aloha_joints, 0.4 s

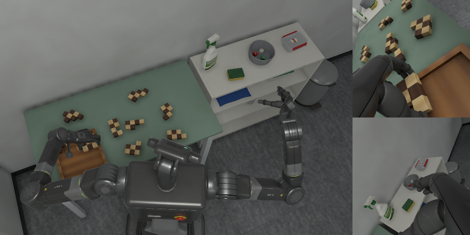R joints 7 62 44 126 -111 84 -87, 400 -421 471, 67 60 -44, 63 -77 -9, 96, tips 15 -12 123, 21 106 124, 4 106 125, -13 107 122, -28 104 102. L joints -29 65 15 102 101 -63 -71, 293 414 56, 1 -1 -100, -44 90 -1, 72, tips 15 -3 125, 23 -90 126, 6 -90 125, -11 -43 56, -22 -42 51. Torso joints 356. Base. Camera -327 -10 1661, 45 -1 -89, 4 -100 3
[-0.507, 1.141, 0.267, 1.784, 1.766, -1.097, -1.244, 0.75, 0.015, -0.003, 0.125, 0.023, -0.090, 0.126, 0.006, -0.090, 0.125, -0.011, -0.043, 0.056, -0.022, -0.042, 0.051, 0.126, 1.088, 0.766, 2.198, -1.944, 1.461, -1.526, 1.00, 0.015, -0.012, 0.123, 0.021, 0.106, 0.124, 0.004, 0.106, 0.125, -0.013, 0.107, 0.122, -0.028, 0.104, 0.102, 0.356, 0.000, 0.000, 0.000]

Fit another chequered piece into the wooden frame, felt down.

[-0.501, 1.131, 0.252, 1.773, 1.756, -1.090, -1.270, 0.60, 0.016, -0.020, 0.125, 0.023, -0.081, 0.126, 0.006, -0.083, 0.124, -0.011, -0.043, 0.055, -0.022, -0.042, 0.051, 0.126, 1.088, 0.766, 2.198, -1.944, 1.461, -1.526, 1.00, 0.015, -0.012, 0.123, 0.021, 0.106, 0.124, 0.004, 0.106, 0.125, -0.013, 0.107, 0.122, -0.028, 0.104, 0.102, 0.356, 0.000, 0.000, 0.000]
